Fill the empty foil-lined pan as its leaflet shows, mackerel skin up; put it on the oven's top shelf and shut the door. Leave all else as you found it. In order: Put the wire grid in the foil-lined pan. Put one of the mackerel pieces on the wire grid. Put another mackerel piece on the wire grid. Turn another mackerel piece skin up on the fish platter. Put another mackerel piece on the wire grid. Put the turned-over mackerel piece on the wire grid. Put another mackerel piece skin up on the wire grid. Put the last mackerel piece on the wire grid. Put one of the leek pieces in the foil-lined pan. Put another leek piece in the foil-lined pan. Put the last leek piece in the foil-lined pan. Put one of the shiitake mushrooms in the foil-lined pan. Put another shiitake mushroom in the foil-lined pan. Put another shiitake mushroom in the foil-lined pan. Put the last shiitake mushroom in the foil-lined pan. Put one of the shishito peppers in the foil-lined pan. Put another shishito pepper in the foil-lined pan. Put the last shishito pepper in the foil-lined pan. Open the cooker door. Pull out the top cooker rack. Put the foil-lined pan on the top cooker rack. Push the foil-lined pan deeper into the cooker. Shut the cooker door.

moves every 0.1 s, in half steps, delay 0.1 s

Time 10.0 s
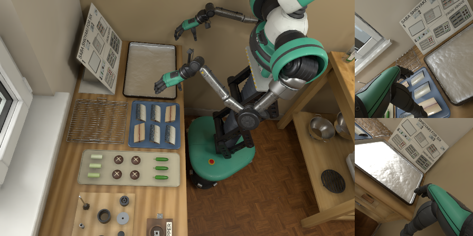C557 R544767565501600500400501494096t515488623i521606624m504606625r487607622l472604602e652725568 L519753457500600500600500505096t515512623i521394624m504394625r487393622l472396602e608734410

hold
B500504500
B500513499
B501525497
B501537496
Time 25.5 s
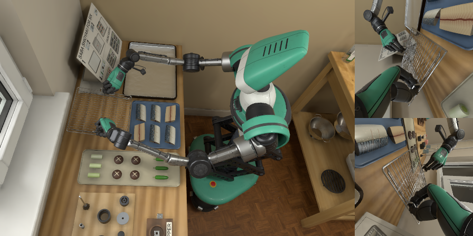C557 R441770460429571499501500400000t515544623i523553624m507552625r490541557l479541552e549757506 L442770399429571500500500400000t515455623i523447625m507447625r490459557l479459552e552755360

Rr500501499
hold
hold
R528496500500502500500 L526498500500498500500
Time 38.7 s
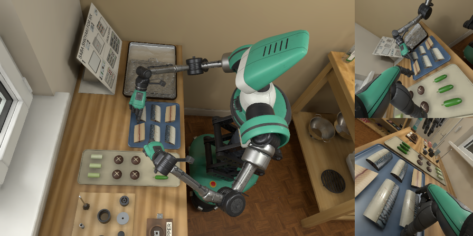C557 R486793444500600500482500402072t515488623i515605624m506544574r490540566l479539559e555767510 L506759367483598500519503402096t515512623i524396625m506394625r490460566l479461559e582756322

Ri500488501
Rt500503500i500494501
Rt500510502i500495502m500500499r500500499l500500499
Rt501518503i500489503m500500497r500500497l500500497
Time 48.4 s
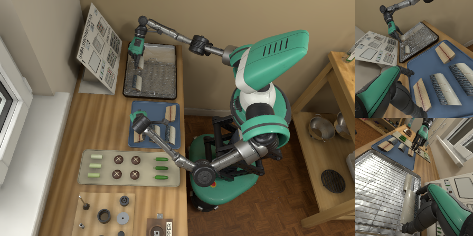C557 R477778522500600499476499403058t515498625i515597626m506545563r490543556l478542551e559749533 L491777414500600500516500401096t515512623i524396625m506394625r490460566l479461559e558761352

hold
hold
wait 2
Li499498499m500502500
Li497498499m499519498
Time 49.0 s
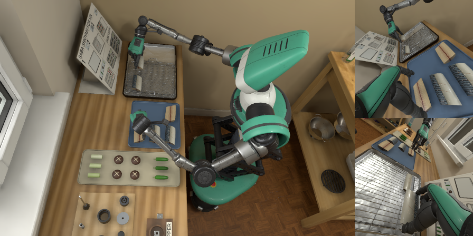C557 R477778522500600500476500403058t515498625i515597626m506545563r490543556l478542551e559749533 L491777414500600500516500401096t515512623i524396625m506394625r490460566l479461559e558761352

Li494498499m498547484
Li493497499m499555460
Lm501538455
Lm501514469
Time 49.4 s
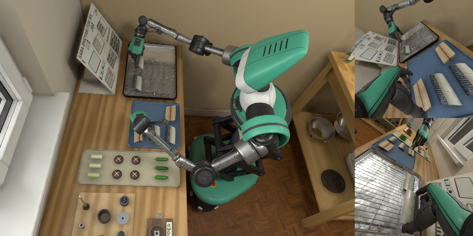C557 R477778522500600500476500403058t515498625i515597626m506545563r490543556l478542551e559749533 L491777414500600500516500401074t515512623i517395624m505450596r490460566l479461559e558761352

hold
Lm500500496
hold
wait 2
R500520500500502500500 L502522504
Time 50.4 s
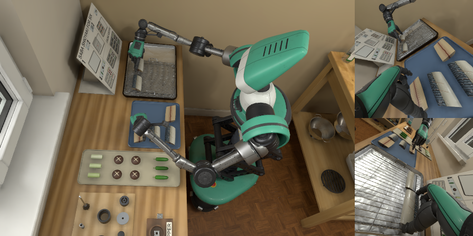C557 R477785522500600500475500403058t515498625i515597626m506545563r490543556l478542551e559752533 L491784415501600499517499401072t515512623i516394624m506456574r490460566l479461559e560764353

R501524498500500497500t500514501i500488502 L502536501t500492502i499509502
R500516500499500494500t500505501i500496501 L501518498t500490502i499511502
R499506502498500490500t500499500i500501500 Lt500491501i500509501
R497500500497500487500t500499500 Lt500494501i500505501
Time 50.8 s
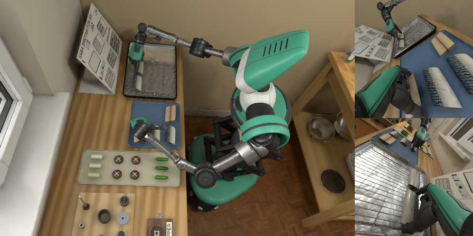C557 R477790522502600500475500403059t515497625i515598626m506545563r490543556l478542551e559753532 L491792416501600500517500401065t515508624i515400625m506456574r490460566l479461559e561767353

R498498499497500487500t500499500i501500500 Lt500487503i500512503m501500497r500499498l500500498
R497498500497500487500t500499500i501500500 L500500500t501480503i501520503r500500497
R497500500497500487500t500495499i500503499m500500502r500499501l500499501 Lt501479503i501522503m500500497r500500497l501500497
R494500501497500487500t500495499i499505498m500499506r500499502 Lm500500497r500500497
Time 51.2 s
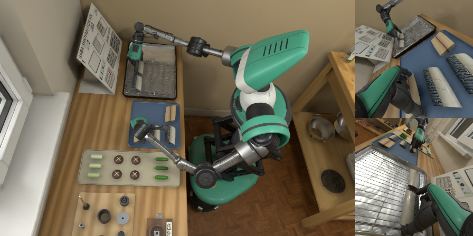C557 R477790522510599497475500403065t515493624i516600626m506545563r490543556l478542551e554747528 L491792416501600500517499401062t515505625i515402625m506456572r490460564l478461558e561767353

R499494502499500489500t500495499i499507498r500498506l501498505e464430455 Lm500500497r500500497l501499498
R501468498t500498500i499507498m500500506r500499504l501499504 Lt500480502i501519502m500500497r500500497l501499498
R501440498i500504499m500500506r500499507 L500498500m500500497r500500497l500500498
R505420488499498502500r500499505l500500502 L500472500m500500497l500500498
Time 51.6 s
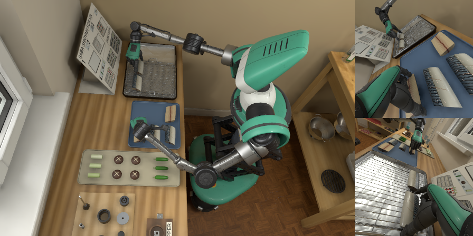C557 R477787522518598496475500403073t515487623i515606624m506544569r490541561l478539555e548737521 L491792416501600500517500401060t515504625i515404626m506456568r490460561l479460555e561766353

R509414476496496505500i500499500r500499503 L500440500m500500497r500499497l500500498
R514432467491490514500m500500501r500500501l500500502 L502406501
R516454462485484521500r500500501 L503394503503498500500m500499497l500499499
R518472456482480524500l500500502 L502418504508494491500
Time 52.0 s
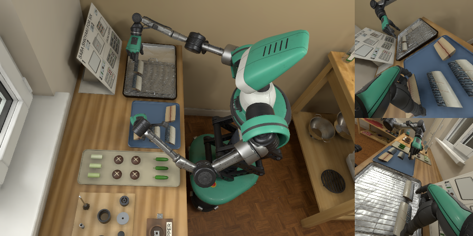C557 R478772518513599494478497402072t515487623i515605623m506543574r490540565l478539557e552741527 L491782415501600499517499401059t514504625i516404626m506456565r490459557l479460552e559763353

R521480450481478526500 L500456500515488479500t501481502r499499499l500499499
R522484445481478526500 L497478497520482472500
R520486444481480526500l501500501 L497482495520480472500
R521486443481480526500 L498482496520482472500t502481502r500498499
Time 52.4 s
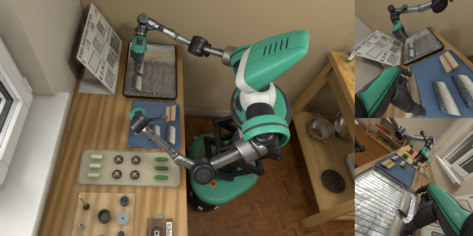C557 R481767507497598483495483402072t515487623i515606623m506543574r490540566l478539559e558750531 L491770416512599509525506403060t514504625i516404626m506455563r490458556l478459551e556759354

R521486443481480526500 L498484499520482472500
R520484444481478526500 L498484499522482474500
R520486444483478527500 L498484499522482474500
R519486443483480527500 L498484496521482471500
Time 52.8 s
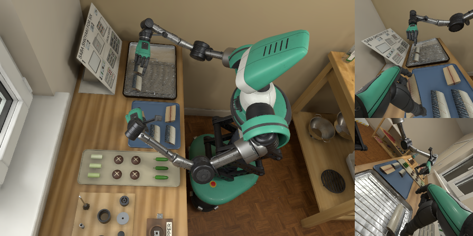C557 R485764495482593469513471405072t515487623i515606623m506543574r490540566l479539559e562759531 L491766416528593525539513409060t515504625i516404626m506455563r490457556l478459551e556760355

R519486443481480526500 L500484497521482471500
R519486446481478526500 L500484497520482472500
R519488446483478527500 L501484498520482472500
R519488443483478527500 L500484497520480472500
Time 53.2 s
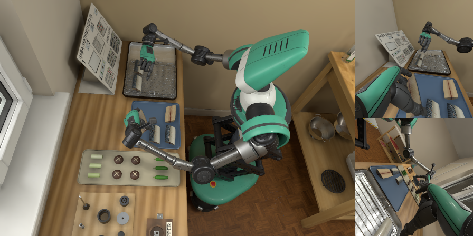C557 R488761483470584455533465412072t515487623i515606623m506543574r490540566l479539559e564765529 L492763416541580543553517417060t515504625i516404626m506455563r490457556l478459551e557762356

R519488443481480526500 L501486498522480474500
R517486444481480526500 L503486497522482474500e515518491
R517486444483480527500 L503486497520482472500e516518490
R517486444483478527500 L503486497520482472500
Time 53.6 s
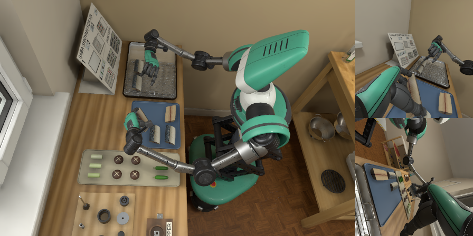C557 R491758471463571440552463423072t515487623i515606623m506543574r490540566l479539559e565771524 L492759417548564559567517428060t515504625i516404626m506455563r490457556l478459551e560765355

R519488443483478527500 L501486498521482471500
R517488444483478527500 L501486498523482472500
R516488443483480527500 L503486500523482472500
R516488443484480526500 L503488500520482472500
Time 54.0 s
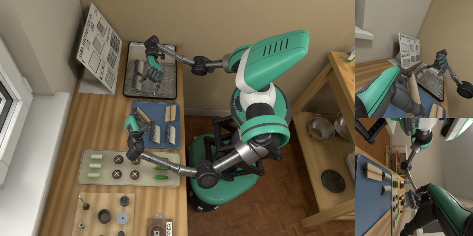C557 R495755459460555427570466437072t515487623i515606623m506543574r490540566l479539559e565774518 L492756417551544574578512439060t515504625i516404626m506455563r490457556l478459551e563770354

R516488443484480526500 L504486498520482472500
R516488443483478527500 L506486499520482472500
R516488443483478527500 L506486499522482474500
R516488446484480526500 L504486501522482474500
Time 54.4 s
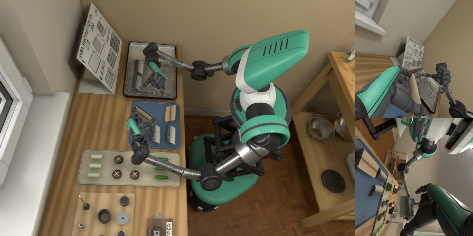C557 R498752447463539416583474451072t515487623i515606623m506543574r490540566l479539559e563777511 L493752417547523585587503451060t515504625i515404626m506455563r490457556l478459551e569775353

R515488450485482524500 L504486501523482472500
R511490462488486518500 L504488501520484472500
R506494477491492511500 L506488499519484474500
R503498490496496505500 L504490501515488481500
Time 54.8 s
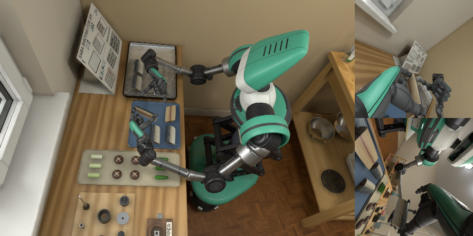C557 R501749437469525408592483464072t515487623i515606623m506543574r490540566l479539559e562777504 L493749417539504592592494461060t515504625i515404626m506455563r490457556l478459551e575781353

L504494501509492489500
L502496501504496495500
hold
hold
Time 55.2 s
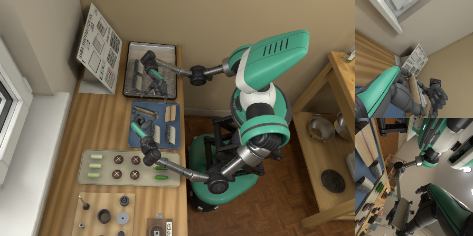C557 R501749435470522407593486467072t515487623i515606623m506543574r490540566l479539559e562777503 L494747418532492595594486468060t515504625i515404626m506455563r490457556l478459551e578784353

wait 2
R500500497e499496507
R492504481e494490508
R484510466500500503500e487484503
R480512458e485486493
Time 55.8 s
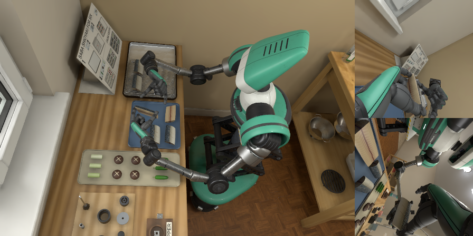C557 R501749434470522407593486467072t515487623i515606623m506543574r490540566l479539559e561776504 L494747418531492595594486468060t515504625i515404626m506455563r490457556l478459551e578784353

R483510460500500503500e487486494
R488508467e488488498
R492504475e490490500
R493504476e492494494
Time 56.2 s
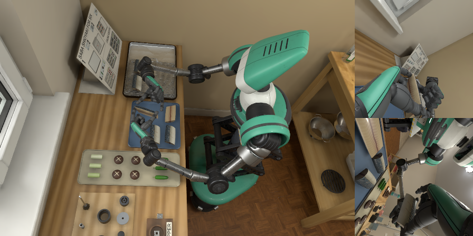C557 R497751427470521407594487467072t515487623i515606623m506543574r490540566l479539559e558773503 L494747418531492595594486468060t515504625i515404626m506455563r490457556l478459551e578784353

R492504478
R497504485
R499500494
hold
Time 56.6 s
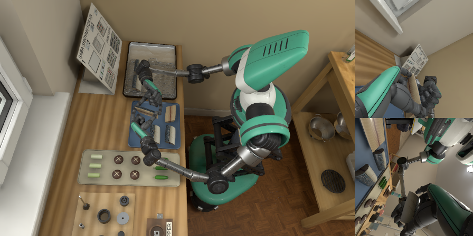C557 R496752422470521407593487467072t515487623i515606623m506543574r490540566l479539559e557772501 L494747418532492595594486468060t515504625i515404626m506455563r490457556l478459551e578784353

Rt500506502i500490502
Rt500512502i500488502
Rt500508501
Ri500498501
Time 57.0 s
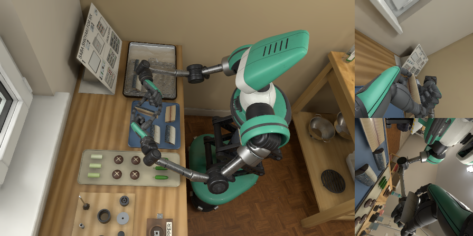C557 R496752422470521407593487467064t515493624i515599625m506543574r490540566l479539559e557772501 L494747418531492595594486468060t515504625i516403626m506455563r490457556l478459551e578784353

hold
Rt500497500i500493501
Rt500505501i500485501m500500498r500500498l500500499
Rt500514503i501479502m500500497r500500497l500500497
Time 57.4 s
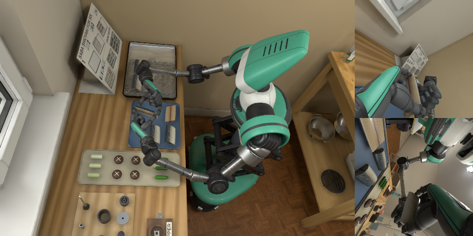C557 R496752422470521407593487467061t515496625i515599625m506543574r490540566l479539559e557772501 L494747418531492595594486468059t515504625i516403626m506455563r490457556l478459551e578784353

Rt500518502i501478501m500500497r500500497
Rm500500497r500500497l501500497
Ri501478501m500500497r500500497
Ri501479501m500500497r500500497l501501498
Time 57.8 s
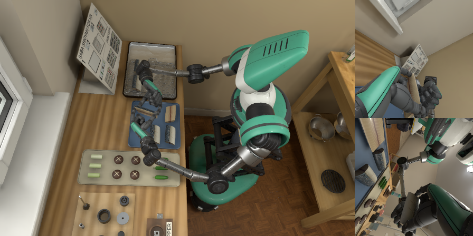C557 R496752422470521407593487467057t515498626i515595625m506544571r490540563l479539557e557773501 L493747418531492595594486468058t514502625i516403626m506455563r490457556l478459551e578784353

Rm500500497r500500497l500500498
Rm500500497l500500498
Rm500500497r500501497l500500498
Lt502487502i499514502
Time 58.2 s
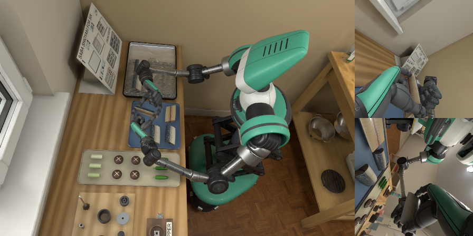C557 R496752422470521407594487467057t515497625i515595625m506544567r491540560l479540554e557773501 L493747418531492595594486468058t514502625i516403626m506455563r490457556l478459551e578784353

Rm500501498l500501498 Lt501496501i500505501
Rr499501499 Lt500501500i500499500
Lt500501500
Lt500502500i500500501
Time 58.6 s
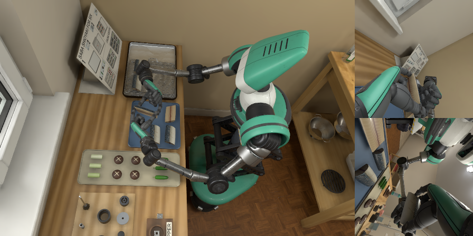C557 R496752422470521407593487467058t515497625i515595625m506544564r490541557l479541551e557772501 L493747418531492595594486468061t514503625i516400625m506455563r490457556l478459551e578784353

Rm500501499r500501499l500501500 Lt500502500i500500501
Lt501505499i500498500m500501502r500501501l500501501
Lt501505498i499498499m500501506r500501502l501502503
Lt501505499i499498499m500502507r500502506l500502505
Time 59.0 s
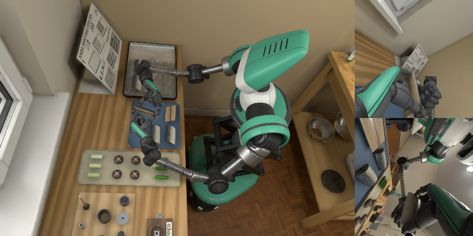C557 R496752422470521407593487467059t515496625i515594626m506545563r490542556l478542551e557772501 L494747418531492595594486468066t514506625i516396624m506455563r490457556l478459551e578784353

Rt500510500i500485499r500501500 Lm500501507r500501504
Rt500507500i500486499 Lt500502500m500500505r500503504l500500502
Rt500506499i501486498 Lt500501500i498503501m500499504r500502503l501500502
Rt500506499i501486499 Lr500501503l501501502
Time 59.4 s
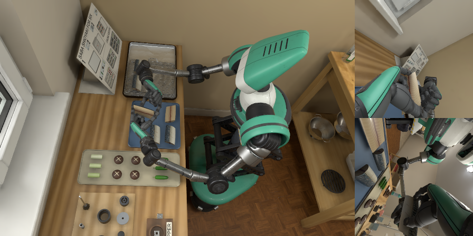C557 R496752422470521407594487467038t516512627i516584626m506546563r490543556l478542551e557773501 L493747417531492595594486468073t515512623i516391623m506457572r490459561l478461556e578784353

Rt499504498 Li498505502l501500502
Rt499500499i500492499 Li498507503r500500502l500500502
Rt498495499i499496499 Li498509503r500499502
Rt498493500i499498500 L503500497i498510504
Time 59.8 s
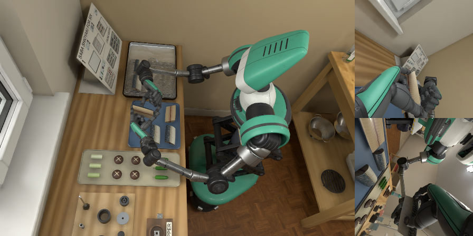C557 R496752422470522407594487467034t517514625i517581626m506546563r490543556l478542551e557773501 L493747417531492595594486468074t515512623i515389622m506456574r490461565l479461558e578784353

Rt498492500i499498500m500499502r500500501l500499501 L495502475i498510503
R499498504t499493500i499498500m500499503r500499502l501499502 L489504447i499508503
R506494528t500494499i499506500m500497509r500497509l501498508 L489508426497502503500
R513492550t500495499i499509499m500498508r500498508 L491510423495504506500i501505502
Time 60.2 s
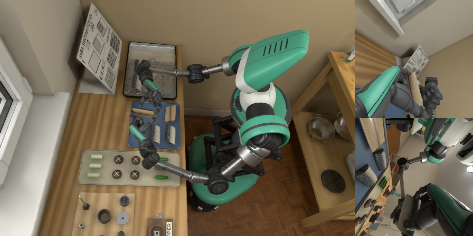C557 R496752422470521407594487467044t515506625i515585626m506545565r490542557l478541552e557773501 L492747413531492595594486468071t515512623i514396624m506456574r490460566l478461559e578783352

R513494541501500498500m500500507 L497504451495504506500i501500500
Ri500502500r500500502 Li501496499
R502500501 L500500500i501495499
R501500498500500500500l500499500
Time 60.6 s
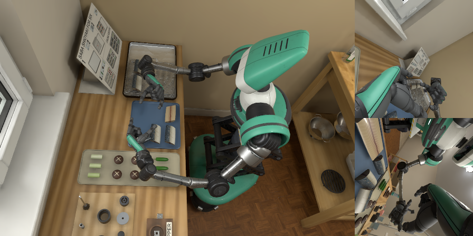C557 R497751429470522407593487466052t515502624i515594625m506543574r490540565l479540559e559774506 L491749402533495594593488466069t515512623i515400625m506456574r490460566l478461559e577780348

Li500497499
hold
hold
L501500496494500501500
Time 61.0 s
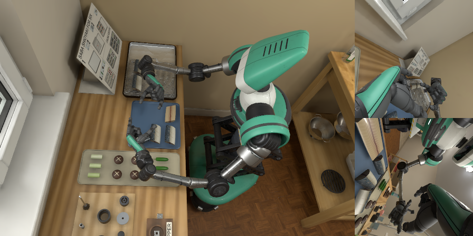C557 R498751429470522407593487466052t515502624i515593626m506544574r490540566l479539559e559774506 L491749402534495594593488466071t515512623i515395624m506456574r490460566l478461559e577780349

Rt500495500i500504500 L502500491487498500500
R501502498503504497500t500490499i500510499 L503498484477496502500
R504504495505508491500t500488498i500512498 L505498478469496503500
R506508492510514485500t500491499 L506498474463496504500
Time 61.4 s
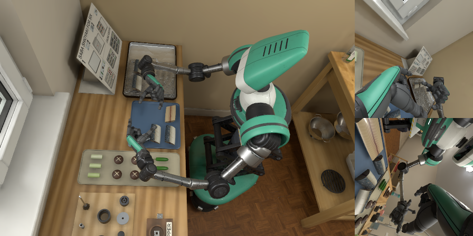C557 R497752429469523408593486466060t515496624i515598625m506544574r490540566l479539559e559774506 L491750401532503595594486468072t515512623i515395624m506456574r490460566l478461559e577778346

R509512489512520479500i501503499 L506500474460496501500
R509514489515524476500 L505498475460496501500
R509514489516524474500 L503500477460496501500
R507512488516524474500 L503500477462494502500
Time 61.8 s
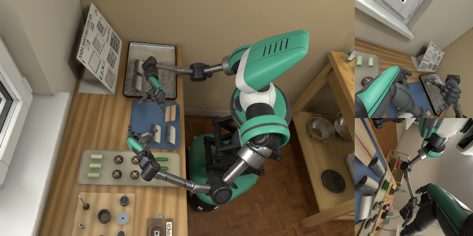C557 R499755427462535415585478453072t515487623i515606624m506544574r490540566l479539559e562777508 L492751395529529591595480476072t515512623i515395624m506456574r490460566l478461559e576772338

R509514486516524474500 L506500477461494504500
R507514488515524476500 L506500477461496504500
R507514488515522476500 L505500478460496501500
R507514488516524474500 L505502478460496501500
